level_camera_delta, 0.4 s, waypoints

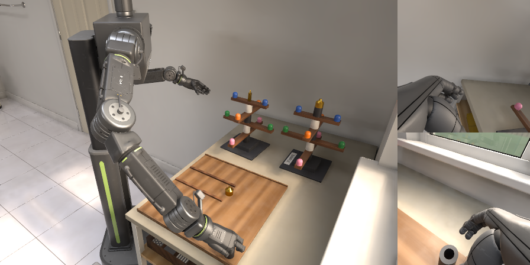R 81 663 541, 19 89 41, 90 0 -43, 50, tips 13 8 105, 20 70 105, 5 71 105, -8 34 55, -18 33 49. L 22 542 1414, 65 51 -57, -58 -15 -80, 81, tips 13 10 103, 18 -89 104, 3 -90 105, -11 -90 102, -24 -88 86. Base. Camera 742, 0 49 87, 100 1 0

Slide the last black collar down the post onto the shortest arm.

R506518506500500500490t500505500i500495500m500495500r500500500l500500500 L500500500 B500500500
